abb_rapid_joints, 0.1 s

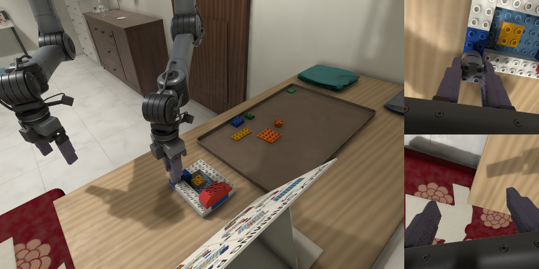R joints 9 -2 -6 87 -8 -97 45, 483 -180 139, 0 0 -100, 50 87 -1, 94. L joints 21 -2 -12 60 -15 -81 -29, 531 139 68, 0 0 -100, 82 57 0, 30. Torso joints 582. Base. Camera 1018 210 560, -79 3 -61, 10 99 -7
T_ROB_R: MoveAbsJ [9.4,-1.9,-6.4,87.3,-8.1,-97.2,44.7], vmax, fine, tool0;
T_ROB_R: g_MoveTo 94.0;
T_ROB_L: MoveAbsJ [21.3,-2.2,-11.9,60.3,-14.6,-81.4,-28.8], vmax, fine, tool0;
T_ROB_L: g_MoveTo 29.8;
Set_torso [582.1];
Set_base [0.0,0.0,0.0];

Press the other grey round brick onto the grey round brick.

T_ROB_R: MoveAbsJ [9.3,-1.9,-6.5,87.3,-8.1,-97.2,44.7], vmax, fine, tool0;
T_ROB_L: MoveAbsJ [21.1,-2.1,-12.0,60.0,-14.5,-80.9,-28.8], vmax, fine, tool0;
T_ROB_L: g_MoveTo 20.0;
